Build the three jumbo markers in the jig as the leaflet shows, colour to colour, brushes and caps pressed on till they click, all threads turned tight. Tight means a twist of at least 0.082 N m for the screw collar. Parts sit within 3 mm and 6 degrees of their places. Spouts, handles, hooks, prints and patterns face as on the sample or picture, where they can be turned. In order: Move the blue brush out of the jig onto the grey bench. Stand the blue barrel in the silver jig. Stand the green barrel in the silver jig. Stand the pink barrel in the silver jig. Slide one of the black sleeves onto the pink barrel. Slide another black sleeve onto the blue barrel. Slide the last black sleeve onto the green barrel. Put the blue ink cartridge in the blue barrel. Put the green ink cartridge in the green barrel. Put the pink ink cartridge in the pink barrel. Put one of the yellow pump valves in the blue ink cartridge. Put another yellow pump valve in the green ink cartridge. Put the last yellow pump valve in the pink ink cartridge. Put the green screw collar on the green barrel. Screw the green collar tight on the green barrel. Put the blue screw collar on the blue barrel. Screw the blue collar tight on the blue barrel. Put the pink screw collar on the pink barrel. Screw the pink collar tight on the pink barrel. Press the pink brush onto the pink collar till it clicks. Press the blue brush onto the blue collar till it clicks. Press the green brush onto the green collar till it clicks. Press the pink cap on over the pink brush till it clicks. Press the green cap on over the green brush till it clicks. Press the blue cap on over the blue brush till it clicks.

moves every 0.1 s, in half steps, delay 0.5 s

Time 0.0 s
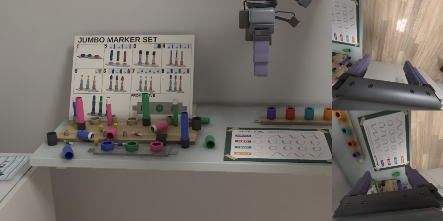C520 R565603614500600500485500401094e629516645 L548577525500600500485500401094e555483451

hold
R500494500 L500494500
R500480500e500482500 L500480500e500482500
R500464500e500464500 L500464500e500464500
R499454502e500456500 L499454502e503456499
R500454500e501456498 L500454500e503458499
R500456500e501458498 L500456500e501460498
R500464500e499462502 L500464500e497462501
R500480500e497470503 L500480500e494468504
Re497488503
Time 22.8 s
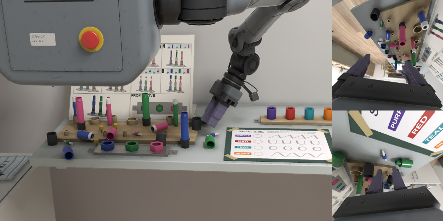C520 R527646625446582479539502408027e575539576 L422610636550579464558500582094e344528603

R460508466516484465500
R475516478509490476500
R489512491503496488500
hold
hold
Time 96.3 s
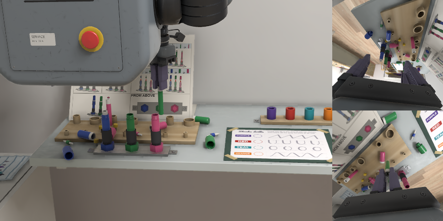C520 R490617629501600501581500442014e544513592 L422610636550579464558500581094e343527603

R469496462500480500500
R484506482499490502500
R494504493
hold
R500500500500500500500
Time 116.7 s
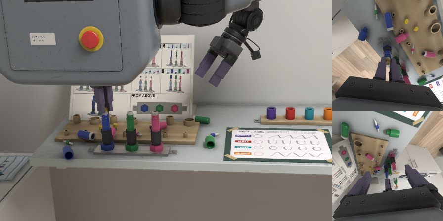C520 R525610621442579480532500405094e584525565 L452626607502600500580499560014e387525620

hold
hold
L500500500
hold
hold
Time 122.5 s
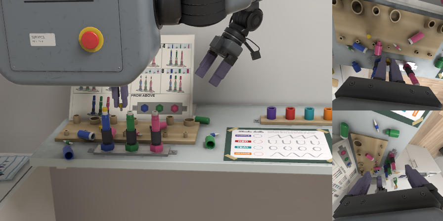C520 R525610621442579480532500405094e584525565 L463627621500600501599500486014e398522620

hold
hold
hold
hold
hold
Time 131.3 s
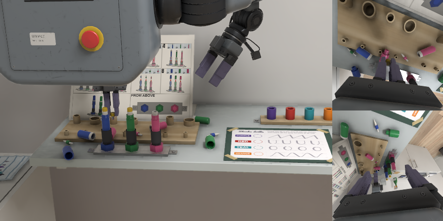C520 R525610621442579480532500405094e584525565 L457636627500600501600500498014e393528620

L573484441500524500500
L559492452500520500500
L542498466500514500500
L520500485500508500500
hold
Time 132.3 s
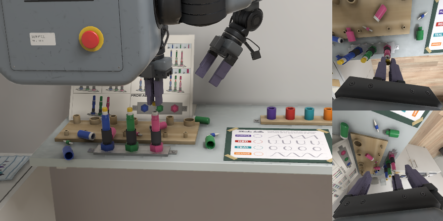C520 R525610621442579480532500405094e584525565 L488621602500600501592500461014e423519614

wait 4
L498508499497500501500
L498516499
L501516498
L501512498
L500508500
hold
hold
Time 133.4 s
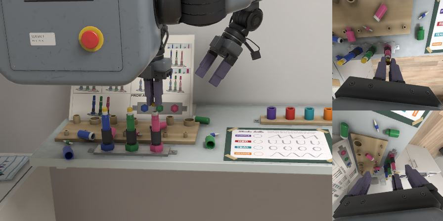C520 R525610621442579480532500405094e584525565 L488622602500600500592500461014e423519614

hold
L500508500
L501516498
L499520497
L497520497
L495524496
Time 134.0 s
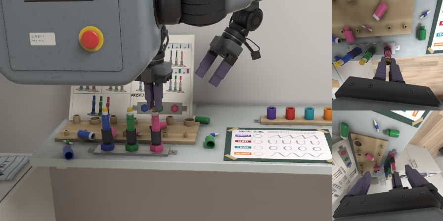C520 R525610621442579480532500405094e584525565 L488624602500600500592500461014e423521615

L494528493
L494526493
hold
hold
L494520495
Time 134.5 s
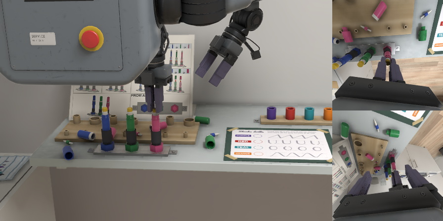C520 R525610621442579480532500405094e584525565 L488626602500600500592500461015e424522615

L495514497e503500499
L496508498
L496502498499500502516
L498500499
hold
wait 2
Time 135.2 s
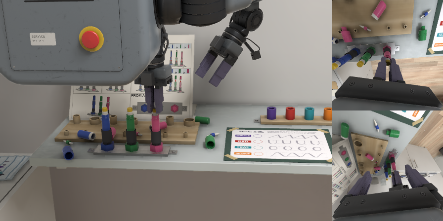C520 R525610621442579480532500405094e584525565 L488626602501600500592499461014e424522615

hold
hold
hold
R501508498496508494460 L500484500
R500518496488518488460 L495466502498498499500
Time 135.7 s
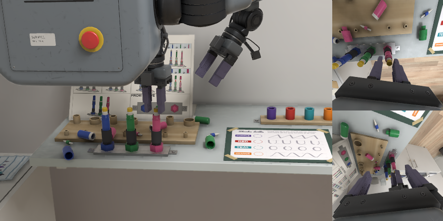C520 R525610621442579480532500405094e584525565 L488626602500600500592500461030e424522615

R500528491481530480460 L471462515494482495500
R501536489474540475500e494506508 L445466530490466489500
R501538489473544472460 L425474538487458485500
R501538489476546471473 L422482541483454485500
R501538487478548470500 L420488540478454486500
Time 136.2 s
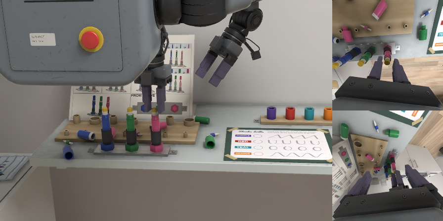C520 R525611621443580481530498405094e584525565 L488625601500600500592500461030e424521615

R503538488478548470500 L420488540477454487540e365516491
R502538490479548473500 L419486542476454489540e375514480
R502538490482550472500 L418486544476454489540e384518471
R503538488485550471500 L419488542474454490540e395516465
R501536487485550471500 L420488540471456491540e409518463
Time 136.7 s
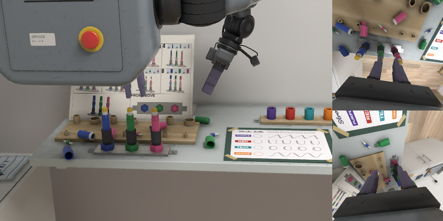C520 R525619618454587481495476403054e583528567 L475617608510599493598489487030e396520619

R503536488487552472500 L419490542470456493540
R502536490491554472500 L418492544469458495540
R501538487491552472500 L419494542467460496527
R502536490493552472500 L424496540467462496500
R502536490495554473500e481514518 L439498532474470499500
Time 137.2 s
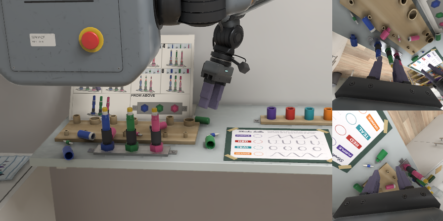C520 R526630615470594482444467424045e581533570 L452613620528594480592480535031e362525613

R503534488496552474500e481516518 L460498519483480499500
R502526492499540478500 L482500510491492500500
R501518494500526485500 L494500504497498501500
R502508496501514494500
hold
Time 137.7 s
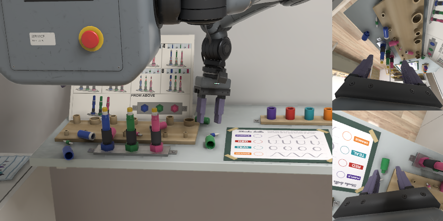C520 R527641612489598482406484470045e577539575 L427610633547582467565494576086e344530604

hold
hold
hold
hold
hold
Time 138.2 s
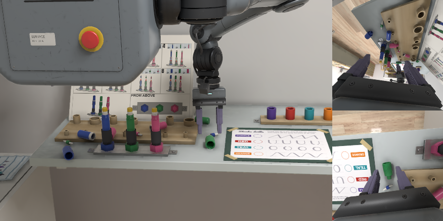C520 R527647609500599483400500503045e573542578 L422610636550579464558500582094e343531603

R502510501
R503522499
R499530497
R499534497
R500532500
R500524500
R500512500
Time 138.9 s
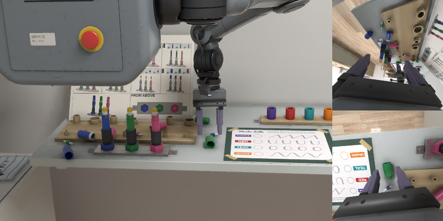C520 R527649610500599483400500503045e573543578 L422610636550579464558500582094e343531603

hold
hold
R500500500500500500475
hold
hold
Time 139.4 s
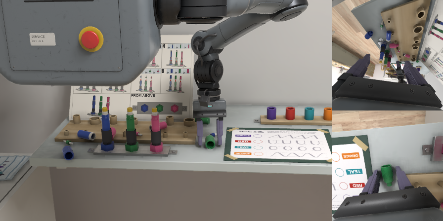C520 R527656609500599483400500503045e571547578 L422610636550579464558500582094e343531603

hold
hold
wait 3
R500500500500500500491
hold
hold
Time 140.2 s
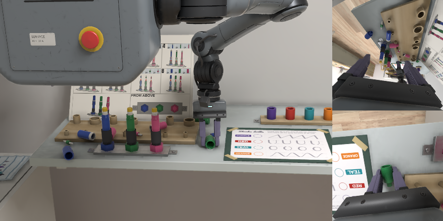C520 R527657609500599483400500503027e571548578 L422610636550579464558500582094e343531603

R496480500498496504500
R489460499497488507500
R475450497493472519500e504470502
R456448495489458533500e500468504
R448450494491452540500e501476503
R449452492492450541500e500486500
R450450495496452542500
R447450495497454545500
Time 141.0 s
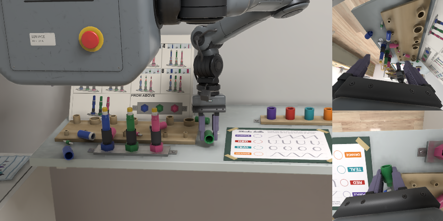C520 R525651609496598481400496496027e572546578 L422610636550579464558500582094e343531603

R448448494499454546500
R450444495503456546500
R450442495507458547500
R451442493508460550500
R450440495510462551500e497486503
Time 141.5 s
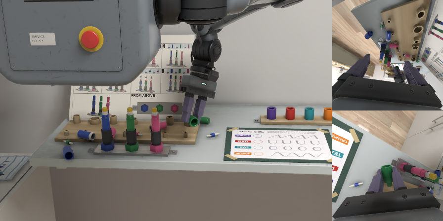C520 R513638607474591469418462458027e572539578 L422610636550579464558500582094e343531603

R449440496512464552500
R452444495513466552500
R452450495515468553500 L500500500
R452470495517472554500
R452492495519474555500
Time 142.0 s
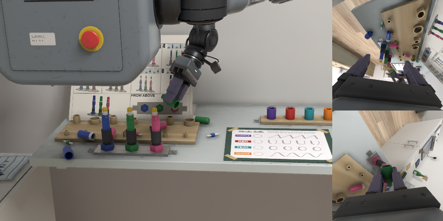C520 R497621605450574455471437428027e572537579 L422610636550579464558500582094e343531603

R452512495520476558500
R452526495522480557500
R452532495524484557500
R456530495523488555500
R466524498519492544500
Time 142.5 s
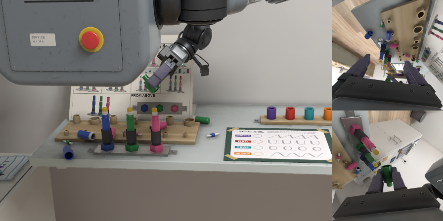C520 R483609604433551446527448419027e570537581 L422610636550579464558500582094e343531603

R477518498513494530500
R487510499507498514500
R496502500
R502500501500500500500
hold
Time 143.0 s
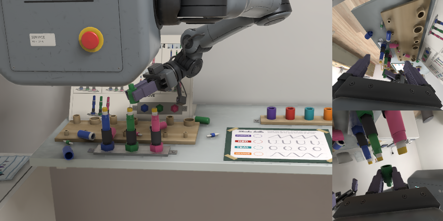C520 R470616603423524441558490419027e563551584 L422610636550579464558500582094e343531603

hold
hold
hold
hold
R498512499
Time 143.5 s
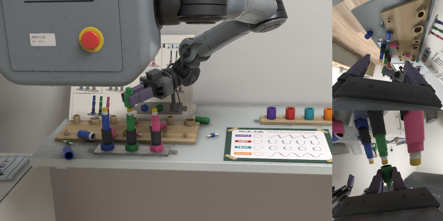C520 R468617603421519441560500420027e561555585 L422610636550579464558500582094e343531603

R498526499
R498530499500502500500
R500526500
R502522501
R500516500
R500508500
hold
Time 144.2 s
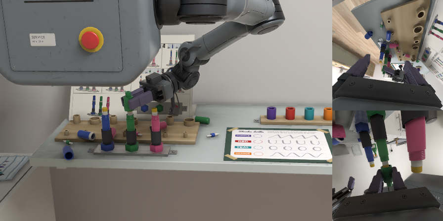C520 R468621603421518441560500420027e559557585 L422610636550579464558500582094e343531603

hold
R500504500501500498516
hold
hold
hold
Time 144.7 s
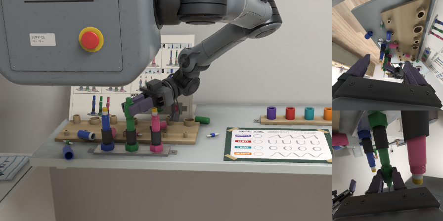C520 R468625603421518441560500420027e557559585 L422610636550579464558500582094e343531603

hold
hold
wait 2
R501502498509500489500
R501506498518500475500
R500506500525500465500e513442510
